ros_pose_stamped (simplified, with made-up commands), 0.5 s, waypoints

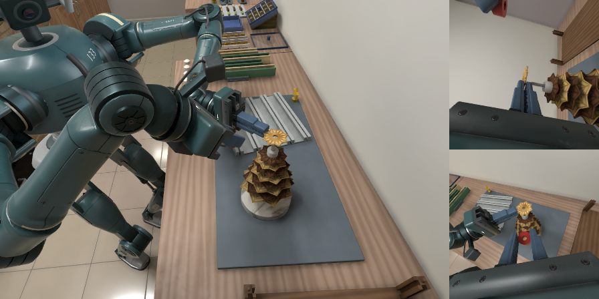R 581 -93 334, 36 62 -70, 87 -49 1, 23. L 609 16 264, 96 -28 0, 0 -1 -100, 3. Base. Camera 701 -381 635, -29 62 -73, 92 39 -4
right_pose: {position: {x: 0.5807, y: -0.0930, z: 0.3340}, orientation: {x: -0.795, y: -0.466, z: -0.336, w: 0.192}}
right_gripper: {position: 0.0231}
left_pose: {position: {x: 0.6094, y: 0.0156, z: 0.2641}, orientation: {x: -0.425, y: 0.564, z: -0.568, w: 0.423}}
left_gripper: {position: 0.0033}
base: {forward: 0.0000, left: 0.0000, turn_left: 0.000}

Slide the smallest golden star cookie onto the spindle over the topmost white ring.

right_pose: {position: {x: 0.5807, y: -0.0931, z: 0.3341}, orientation: {x: -0.795, y: -0.466, z: -0.337, w: 0.192}}
right_gripper: {position: 0.0203}
left_pose: {position: {x: 0.6085, y: 0.0183, z: 0.2608}, orientation: {x: -0.426, y: 0.564, z: -0.568, w: 0.422}}
left_gripper: {position: 0.0061}
